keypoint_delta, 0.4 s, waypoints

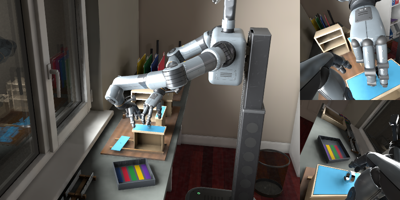R 19 798 1719, -5 100 -6, -64 -8 -76, 96, tips 17 -10 123, 29 103 124, 6 104 124, -13 40 67. L -68 804 1711, 33 94 -7, -20 0 -98, 90, tips 16 6 124, 28 -100 125, 6 -100 125, -13 -40 67. Base. Camera 967, 0 37 93, 100 -1 0

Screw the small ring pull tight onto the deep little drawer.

R500500499500500501500500501t500501500i500500500m500500500r500500500 L509533496505499506500499498t500499500i500501500m500500500r500500500 B500500500
